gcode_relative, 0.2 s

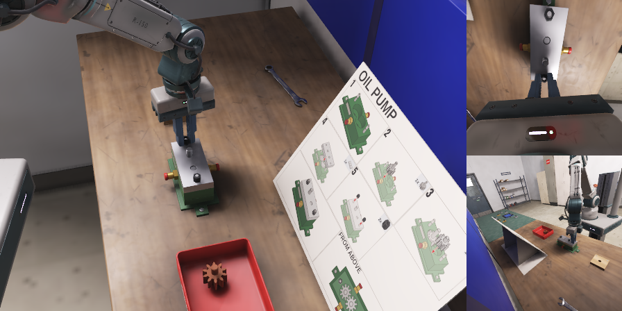R 493 218 74, 0 -1 -100, -93 -37 1, 12. Camera 551 -626 830, 3 72 -69, 100 -4 1

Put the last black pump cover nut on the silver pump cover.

G91 G1 X0.0 Y0.0 Z0.0 A-0.1 B-0.4 C-25.2 S0.0
